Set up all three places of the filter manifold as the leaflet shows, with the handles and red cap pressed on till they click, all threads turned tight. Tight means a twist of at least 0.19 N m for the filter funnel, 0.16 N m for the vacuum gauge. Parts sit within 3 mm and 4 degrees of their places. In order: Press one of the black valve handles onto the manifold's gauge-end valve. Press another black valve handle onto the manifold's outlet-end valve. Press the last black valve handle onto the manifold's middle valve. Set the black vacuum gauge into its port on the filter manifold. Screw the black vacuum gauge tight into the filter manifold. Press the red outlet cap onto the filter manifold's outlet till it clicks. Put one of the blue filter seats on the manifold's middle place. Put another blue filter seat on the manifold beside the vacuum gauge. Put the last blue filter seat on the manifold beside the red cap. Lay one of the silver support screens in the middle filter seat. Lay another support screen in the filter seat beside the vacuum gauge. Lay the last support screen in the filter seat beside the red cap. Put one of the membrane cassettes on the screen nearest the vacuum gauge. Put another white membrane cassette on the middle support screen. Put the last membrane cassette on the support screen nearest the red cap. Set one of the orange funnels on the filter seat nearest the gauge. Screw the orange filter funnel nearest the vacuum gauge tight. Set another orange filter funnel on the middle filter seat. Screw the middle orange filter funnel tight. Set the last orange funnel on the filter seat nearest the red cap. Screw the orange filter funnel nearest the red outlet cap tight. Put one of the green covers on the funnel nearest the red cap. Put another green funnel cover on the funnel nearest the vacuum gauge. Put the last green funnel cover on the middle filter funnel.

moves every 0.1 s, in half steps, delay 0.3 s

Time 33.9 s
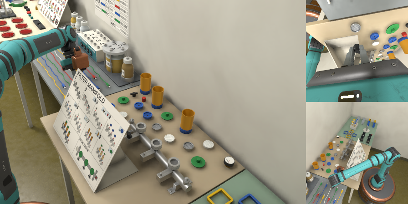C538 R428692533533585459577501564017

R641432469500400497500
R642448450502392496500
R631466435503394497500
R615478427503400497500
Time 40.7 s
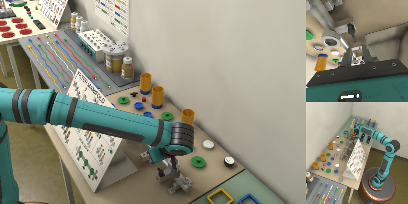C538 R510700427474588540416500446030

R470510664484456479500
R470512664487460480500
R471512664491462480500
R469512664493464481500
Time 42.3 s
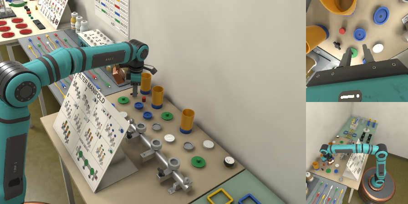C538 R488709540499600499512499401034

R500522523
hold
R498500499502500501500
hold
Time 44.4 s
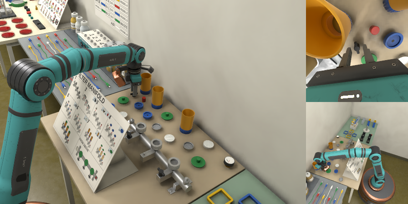C538 R487722554500600500528500404034

R498498499501500498476
hold
hold
R499498498500500500500
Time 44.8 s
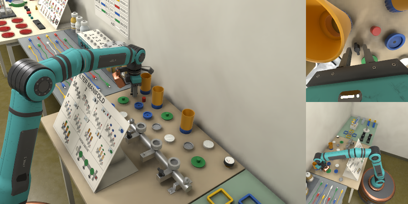C538 R487723555500600500529500404034

hold
R499498498500500500493
hold
hold
R498484499
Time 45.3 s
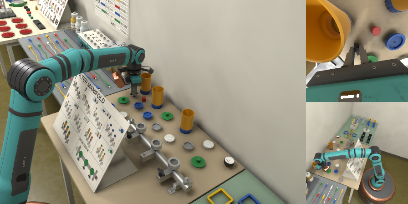C538 R488723554500600500529500404016

R497470495500502500500
R496444480500514500500
R494424458500530500500
R492414423500560500500
R493420392500588500500
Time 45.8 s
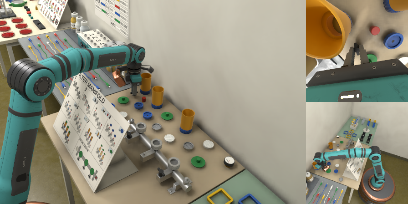C538 R487719554500600500527500404016

R494438376500610500500
R495454374500620500500
R497468381500626500500
R498476387500626500500
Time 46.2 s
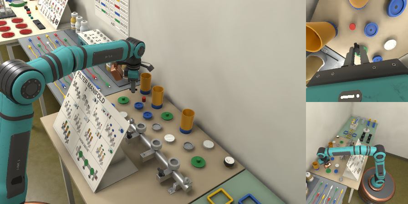C538 R487706538500600500482500402016

R500482392499626498500
R501484397497626500500
R502484398498626499500
R505486402500628500500
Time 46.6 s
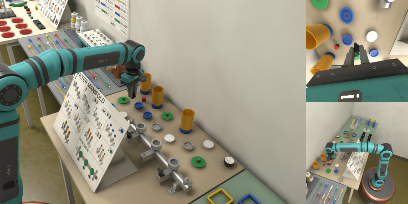C538 R487702521500600501427500432016

R505486402500626500500
R509486404500626500500
R509488403498626500500
R512486403498626499500
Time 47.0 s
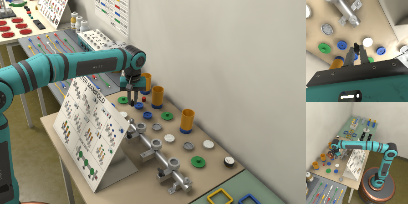C538 R488700502500600501400500509016

R511486402497626499500
R513486402499626498500
R517486400499626499500
R518486396498626499500
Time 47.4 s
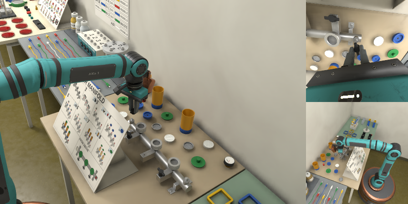C538 R489699488499600500427499568016

R520484394498628499500
R523486390498628500500
R528490383498626500500
R532498379498622500500
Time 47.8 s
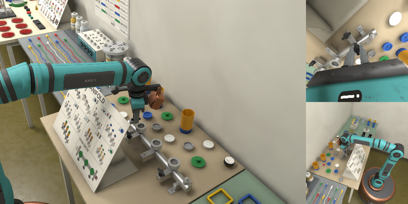C538 R493696469500600500502500600016

R531514383497608499500
R529532398499586498500
R520538430499556499500
R510536461498530499500
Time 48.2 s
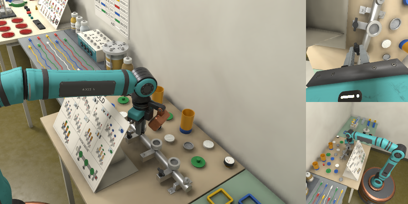C538 R498696451499600501561500579016

R503524485
hold
R499502497
hold
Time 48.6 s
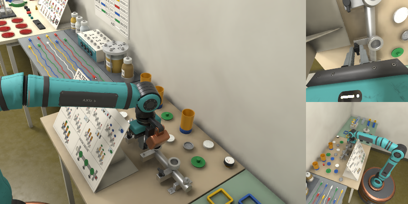C538 R501702440500600500583500555016

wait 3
R498504499
R498510496
R498518496
R498520496
